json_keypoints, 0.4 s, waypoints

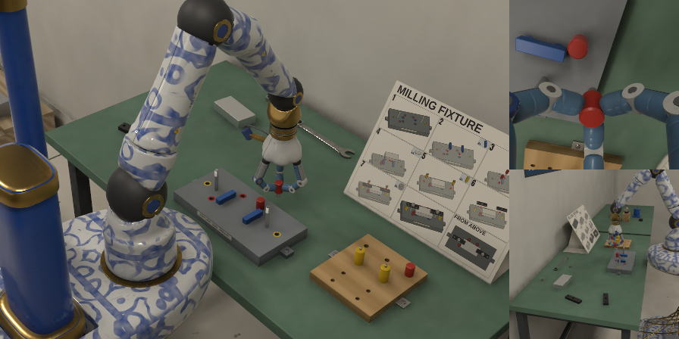R 446 6 97, 0 -1 -100, 97 -25 1, 15, tips 0 -18 132, 13 7 132, -12 7 132. Base. Camera -577 -969 1196, 56 58 -60, 74 -67 4
{"arm": {"points": [445.8, 7.1, 217.5, 429.5, 10.7, 97.4, 463.1, 2.2, 97.6], "thumb": [0.0, -17.5, 131.8], "index": [12.7, 6.8, 132.3], "middle": [-12.4, 6.8, 131.7]}, "base": [0.0, 0.0, 0.000]}

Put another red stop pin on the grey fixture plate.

{"arm": {"points": [422.2, 91.1, 201.2, 412.5, 91.4, 81.1, 432.9, 90.8, 81.2], "thumb": [0.0, -12.5, 128.8], "index": [3.7, 2.1, 126.4], "middle": [-3.6, 2.2, 126.0]}, "base": [0.1, -0.2, 0.000]}
